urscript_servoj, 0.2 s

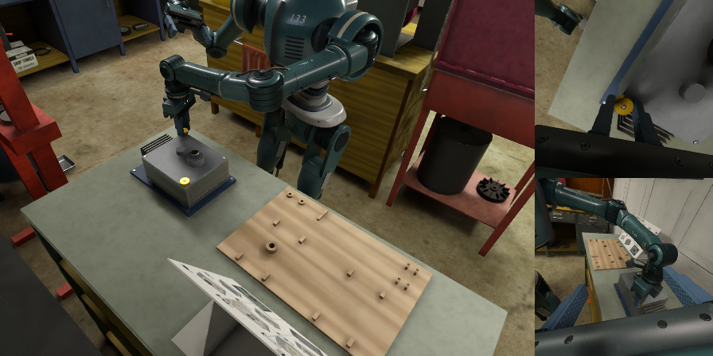R joints -1 43 34 135 -59 82 -57, 307 -213 347, 26 93 -26, 90 -14 41, 110. L joints 84 -2 -94 74 -95 85 -164, 444 -88 120, 0 0 -100, 88 48 0, 26. Torso joints 475. Base. Camera 869 782 800, -49 -54 -69, -76 65 3
servoj([-0.0182, 0.7497, 0.5997, 2.3587, -1.0346, 1.4365, -0.9922]) # right
rq_move(0) # right
servoj([1.4673, -0.0367, -1.6401, 1.2962, -1.6502, 1.4809, -2.8693]) # left
rq_move(194) # left
set_torso([0.475])
set_base([0.000, 0.000, 0.0000])

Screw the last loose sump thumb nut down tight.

servoj([-0.0193, 0.7488, 0.6004, 2.3586, -1.0347, 1.4372, -0.9933]) # right
servoj([1.4716, -0.0363, -1.6366, 1.2977, -1.6530, 1.4790, -2.8596]) # left
rq_move(159) # left
